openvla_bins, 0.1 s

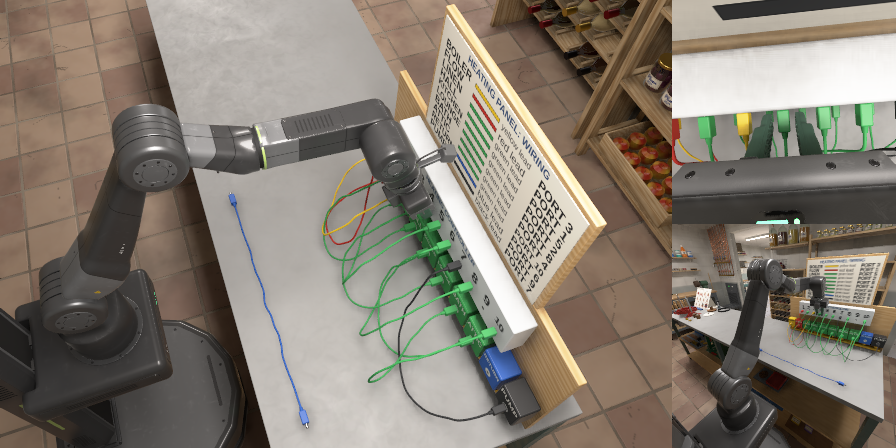R 168 -35 1141, 37 36 85, 33 81 -49, 26. Base. Camera 1178, 0 -52 -85

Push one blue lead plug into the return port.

126 127 125 128 128 128 60 128 128 128
